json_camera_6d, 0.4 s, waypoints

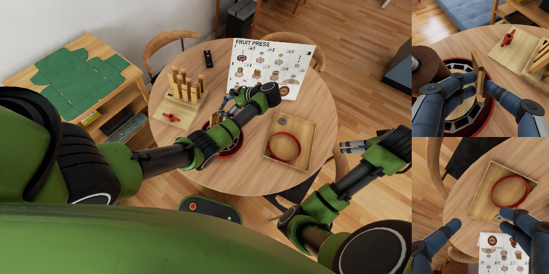R 553 36 666, -3 11 99, -100 8 -4, 55, tips 0 -36 145, 12 36 147, -12 35 147. L 77 -122 834, -69 44 58, -18 -87 45, 9, tips 0 13 144, 12 -13 146, -12 -13 146. Base. Camera 1619, 0 -43 -91
{"right": {"position": [0.553, 0.036, 0.666], "rotation": [0.088, 0.990, -0.107, -0.996, 0.085, -0.040], "gripper": 0.055, "thumb": [0.000, -0.036, 0.145], "index": [0.012, 0.036, 0.147], "middle": [-0.012, 0.035, 0.147]}, "left": {"position": [0.077, -0.122, 0.834], "rotation": [-0.706, -0.209, -0.677, -0.177, -0.873, 0.455], "gripper": 0.009, "thumb": [0.000, 0.013, 0.144], "index": [0.012, -0.013, 0.146], "middle": [-0.012, -0.013, 0.146]}, "base": [0.000, 0.000, 0.000]}

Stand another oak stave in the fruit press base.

{"right": {"position": [0.553, 0.036, 0.666], "rotation": [0.089, 0.990, -0.107, -0.996, 0.085, -0.040], "gripper": 0.055, "thumb": [0.000, -0.037, 0.145], "index": [0.012, 0.036, 0.147], "middle": [-0.012, 0.035, 0.147]}, "left": {"position": [0.066, -0.163, 0.796], "rotation": [-0.705, -0.253, -0.663, -0.114, -0.882, 0.457], "gripper": 0.014, "thumb": [0.000, 0.016, 0.145], "index": [0.012, -0.015, 0.147], "middle": [-0.012, -0.015, 0.146]}, "base": [0.000, 0.000, 0.000]}
